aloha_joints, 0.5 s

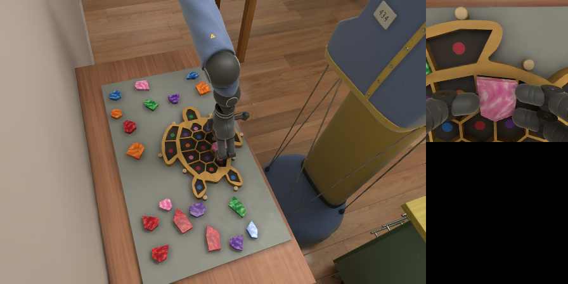R joints 88 32 -111 122 -69 -13 98, 567 -87 903, 0 5 -100, 18 98 5, 37, tips 0 -30 159, 15 29 160, -15 29 160. Torso joints 825. Camera 886 384 1813, -28 -46 -84, -91 42 8
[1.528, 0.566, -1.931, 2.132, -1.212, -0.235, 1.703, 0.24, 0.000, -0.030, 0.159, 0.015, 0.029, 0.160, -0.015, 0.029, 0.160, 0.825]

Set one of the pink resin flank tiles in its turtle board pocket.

[1.513, 0.566, -1.936, 2.124, -1.202, -0.255, 1.689, 0.15, 0.000, -0.027, 0.157, 0.015, 0.025, 0.159, -0.015, 0.026, 0.159, 0.825]
